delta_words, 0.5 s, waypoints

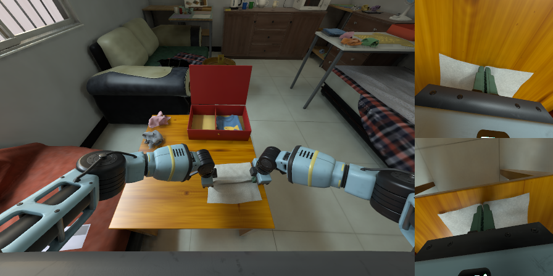R 238 672 288, -4 100 0, 7 0 -100, 2. L 9 672 275, 11 99 1, -6 0 100, 2. Base. Head 0 50. Camera 1226, 0 77 64, 100 0 0

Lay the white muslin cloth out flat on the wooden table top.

R right 1 up 116 near 32 tipnear 3 cw 3 close 1 L right 1 up 114 near 23 tipnear 3 cw 3 tipright 2 open 1 B500500500
